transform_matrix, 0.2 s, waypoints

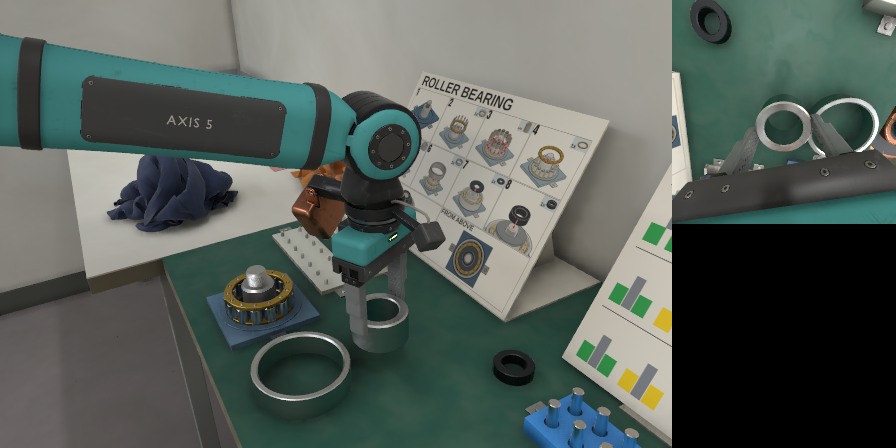R 654 -360 81, 0 0 -100, -100 1 0, 73. Camera 194 -679 486, 69 57 -45, 61 -79 -6
matrix: -0.012 -1.000 -0.001 0.654 -1.000 0.012 -0.003 -0.360 0.003 0.001 -1.000 0.081; gripper: 0.073

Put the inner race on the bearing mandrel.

matrix: -0.012 -1.000 -0.001 0.650 -1.000 0.012 -0.001 -0.299 0.001 0.001 -1.000 0.106; gripper: 0.063
